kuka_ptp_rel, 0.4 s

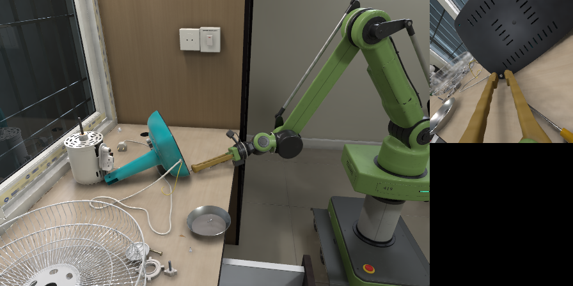R joints 72 38 150 40 15 165, 352 -832 29, 45 -87 -20, -85 -34 -41, 16. Torso joints 14. Camera 1252 -644 606, -88 -12 -46, -13 99 0

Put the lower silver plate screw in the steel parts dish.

PTP_REL {A1 0.40, A2 -0.62, A3 -1.58, A4 -0.90, A5 2.89, A6 0.82}
